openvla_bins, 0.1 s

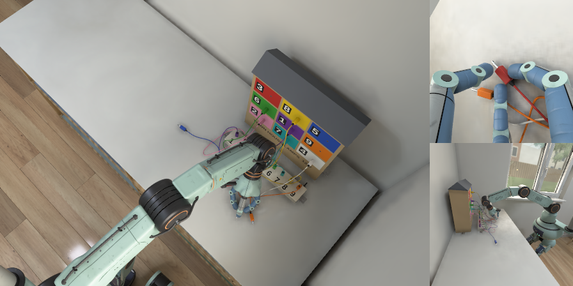R 86 222 1279, -19 82 54, 26 -49 83, 22, tips 0 -20 147, 16 9 145, -17 8 146. Base. Camera 1284, 1 -38 -92

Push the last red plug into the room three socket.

128 128 130 128 128 128 27 128 129 128 128 127 128 128 128 128 128 128 128
